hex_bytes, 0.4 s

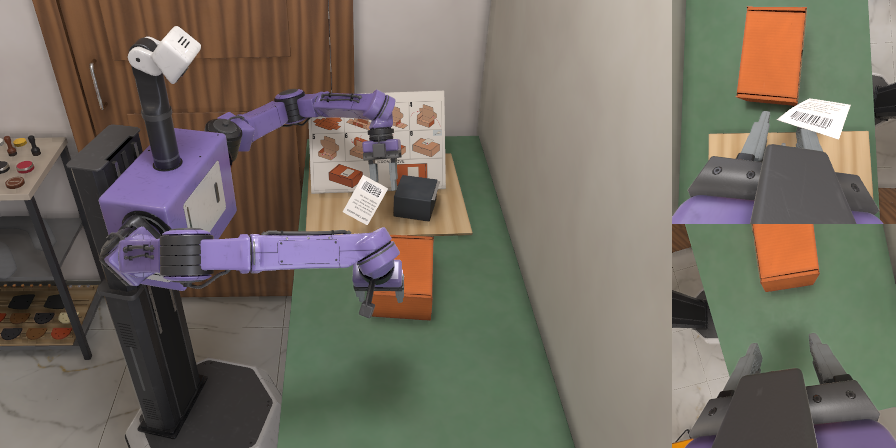R 64 972 1037, 9 91 41, 99 -5 -10, 69. L 98 1002 1487, 5 86 -51, -97 17 19, 40. Base. Camera 2000, -2 60 80, 100 3 0

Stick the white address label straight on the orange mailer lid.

8C789B8D57887A67C45CF9537E483EB047C55F1932800800800
